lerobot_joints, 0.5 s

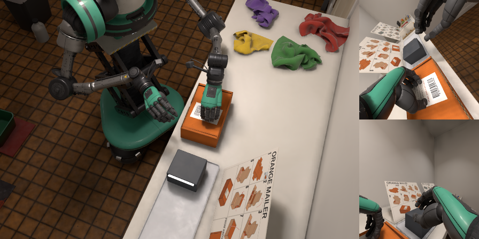R joints 15 39 -31 132 -39 -60 103, 544 -160 969, 84 24 -49, 53 -54 65, 15, tips 15 31 124, 21 62 125, 4 62 125, -12 63 121, -28 65 109. L joints 63 12 -44 82 50 -80 -10, 582 -21 892, 0 6 -100, -57 82 5, 40, tips 15 -19 124, 21 -74 125, 4 -75 125, -13 -76 122, -28 -77 109. Torso joints 215. Base. Camera 1106 -622 2073, -40 35 -84, 65 76 0
{"right_j1.pos": 15.4, "right_j2.pos": 38.7, "right_j3.pos": -31.4, "right_j4.pos": 131.5, "right_j5.pos": -39.4, "right_j6.pos": -60.0, "right_j7.pos": 102.6, "right_grip.pos": 16, "right_thumb_x.pos": 14.9, "right_thumb_y.pos": 31.4, "right_thumb_z.pos": 124.3, "right_index_x.pos": 20.7, "right_index_y.pos": 61.7, "right_index_z.pos": 125.4, "right_middle_x.pos": 3.9, "right_middle_y.pos": 61.9, "right_middle_z.pos": 125.2, "right_ring_x.pos": -12.5, "right_ring_y.pos": 62.9, "right_ring_z.pos": 121.1, "right_little_x.pos": -27.6, "right_little_y.pos": 64.6, "right_little_z.pos": 109.2, "left_j1.pos": 63.2, "left_j2.pos": 12.3, "left_j3.pos": -44.3, "left_j4.pos": 82.1, "left_j5.pos": 49.7, "left_j6.pos": -80.1, "left_j7.pos": -10.1, "left_grip.pos": 42, "left_thumb_x.pos": 14.6, "left_thumb_y.pos": -18.9, "left_thumb_z.pos": 124.3, "left_index_x.pos": 21.0, "left_index_y.pos": -73.5, "left_index_z.pos": 125.5, "left_middle_x.pos": 4.1, "left_middle_y.pos": -74.6, "left_middle_z.pos": 125.1, "left_ring_x.pos": -12.7, "left_ring_y.pos": -75.8, "left_ring_z.pos": 122.1, "left_little_x.pos": -27.6, "left_little_y.pos": -77.0, "left_little_z.pos": 109.0, "t1.pos": 214.8, "forward.pos": 0.0, "left.pos": 0.0, "turn_left.pos": 0.0}

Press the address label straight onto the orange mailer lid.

{"right_j1.pos": 15.5, "right_j2.pos": 38.8, "right_j3.pos": -31.4, "right_j4.pos": 131.3, "right_j5.pos": -39.3, "right_j6.pos": -59.9, "right_j7.pos": 102.6, "right_grip.pos": 16, "right_thumb_x.pos": 15.1, "right_thumb_y.pos": 31.4, "right_thumb_z.pos": 124.3, "right_index_x.pos": 20.7, "right_index_y.pos": 61.6, "right_index_z.pos": 125.4, "right_middle_x.pos": 3.9, "right_middle_y.pos": 61.8, "right_middle_z.pos": 125.2, "right_ring_x.pos": -12.5, "right_ring_y.pos": 62.9, "right_ring_z.pos": 121.1, "right_little_x.pos": -27.6, "right_little_y.pos": 64.2, "right_little_z.pos": 109.2, "left_j1.pos": 59.1, "left_j2.pos": 14.8, "left_j3.pos": -42.5, "left_j4.pos": 86.2, "left_j5.pos": 50.2, "left_j6.pos": -75.4, "left_j7.pos": -11.2, "left_grip.pos": 43, "left_thumb_x.pos": 14.6, "left_thumb_y.pos": -19.1, "left_thumb_z.pos": 124.3, "left_index_x.pos": 20.8, "left_index_y.pos": -75.5, "left_index_z.pos": 125.1, "left_middle_x.pos": 4.2, "left_middle_y.pos": -75.1, "left_middle_z.pos": 125.9, "left_ring_x.pos": -12.7, "left_ring_y.pos": -75.7, "left_ring_z.pos": 122.0, "left_little_x.pos": -27.6, "left_little_y.pos": -76.8, "left_little_z.pos": 109.0, "t1.pos": 214.3, "forward.pos": 0.0, "left.pos": -0.1, "turn_left.pos": 0.0}
